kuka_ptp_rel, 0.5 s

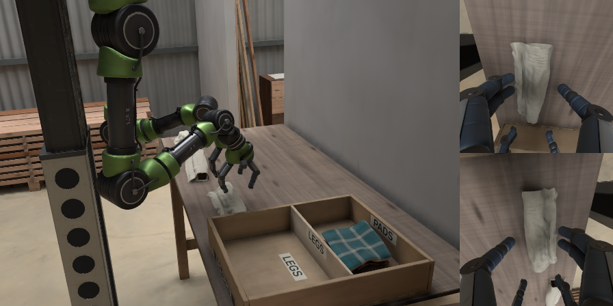R joints -29 -15 126 -14 -76 -148, 376 -65 110, -5 11 -99, -100 2 5, 69, tips 0 -44 145, 12 42 146, -12 42 146. L joints -28 -16 126 -12 -74 -152, 378 72 105, -5 -10 -99, 100 -2 -5, 69, tips 0 44 145, 12 -42 146, -12 -43 147. Torso joints 727. Base. Camera 59 -1263 685, 22 91 -35, 97 -26 -4

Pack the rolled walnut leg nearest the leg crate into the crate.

R: PTP_REL {A1 -2.42, A2 0.03, A3 -5.68, A4 -1.81, A5 5.08, A6 3.46}
R: GRIP(69.2)
L: PTP_REL {A1 -0.32, A2 -0.73, A3 -4.60, A4 -0.63, A5 5.12, A6 1.60}
L: GRIP(69.3)
